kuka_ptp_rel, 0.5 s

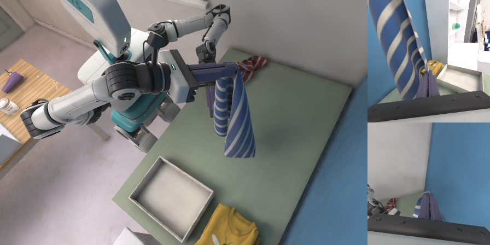R joints 147 25 -119 69 -18 46 -26, 570 6 585, 49 77 -41, 84 -54 0, 2. L joints 85 53 -73 127 62 -39 -144, 498 8 311, 57 -75 -34, -79 -61 0, 2. Torso joints 301. Base. Camera 770 -321 1004, -43 30 -85, 80 57 -20

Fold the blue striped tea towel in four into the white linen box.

R: PTP_REL {A1 2.11, A2 1.74, A3 -0.89, A4 3.28, A5 -0.89, A6 0.90, A7 1.16}
R: GRIP(0.4)
L: PTP_REL {A1 1.21, A2 7.73, A3 0.14, A4 0.49, A5 8.78, A6 1.67, A7 -7.71}
L: GRIP(0.0)
